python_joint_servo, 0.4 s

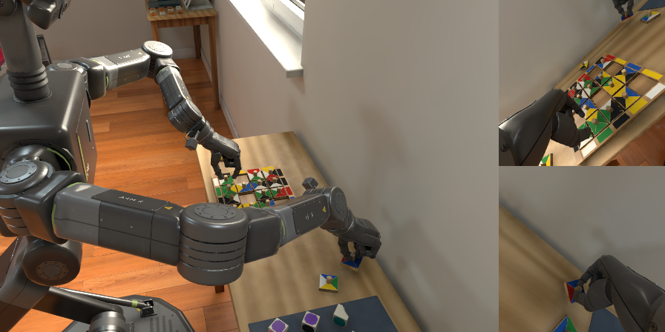R joints 98 36 -116 75 69 -39 50, 650 -226 54, 0 0 -100, 100 9 0, 2, tips 15 34 124, 16 57 125, 7 44 71, -10 40 62, -21 39 56. L joints 84 50 -99 130 37 -73 82, 417 135 63, 0 0 -100, -99 15 0, 11, tips 15 -29 125, 15 -66 126, 7 -44 68, -10 -40 61, -21 -39 56. Torso joints 254. Base. Camera 275 -806 781, 17 79 -58, 97 -22 -1
right.servo_j([1.708, 0.627, -2.019, 1.310, 1.211, -0.687, 0.871])
right.gripper.move(0.002)
right.move_thumb(0.015, 0.034, 0.124)
right.move_index(0.016, 0.057, 0.125)
right.move_middle(0.007, 0.044, 0.071)
right.move_ring(-0.010, 0.040, 0.062)
right.move_little(-0.021, 0.039, 0.056)
left.servo_j([1.466, 0.866, -1.729, 2.271, 0.641, -1.281, 1.430])
left.gripper.move(0.011)
left.move_thumb(0.015, -0.029, 0.125)
left.move_index(0.015, -0.066, 0.126)
left.move_middle(0.007, -0.044, 0.068)
left.move_ring(-0.010, -0.040, 0.061)
left.move_little(-0.021, -0.039, 0.056)
torso.move(0.254)
base.move(0.000, 0.000, 0.000)

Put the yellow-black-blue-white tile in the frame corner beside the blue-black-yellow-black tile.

right.servo_j([1.769, 0.494, -2.019, 1.457, 1.048, -0.964, 1.380])
right.gripper.move(0.000)
right.move_thumb(0.016, 0.040, 0.123)
right.move_index(0.017, 0.051, 0.123)
right.move_middle(0.007, 0.044, 0.067)
right.move_ring(-0.010, 0.040, 0.058)
right.move_little(-0.021, 0.039, 0.054)
left.servo_j([1.603, 1.178, -1.841, 2.210, 0.955, -0.800, 0.709])
left.move_index(0.015, -0.065, 0.126)
left.move_middle(0.006, -0.043, 0.074)
left.move_ring(-0.010, -0.040, 0.066)
left.move_little(-0.022, -0.039, 0.058)
